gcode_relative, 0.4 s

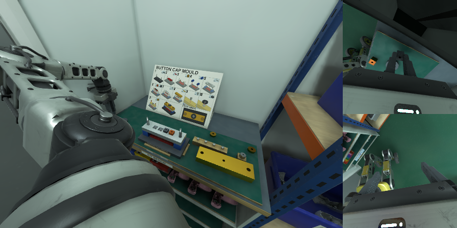R 200 -299 1053, 0 0 -100, 0 -100 0, 110. L 87 715 890, 0 0 -100, 71 70 0, 19. Base. Head 58 35. Camera 86 75 1251, 43 69 -58, 85 -53 0

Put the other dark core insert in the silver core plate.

T2 G91 G1 X31.4 Y-59.5 Z81.1 A0.0 B0.1 C-2.8 S0.5
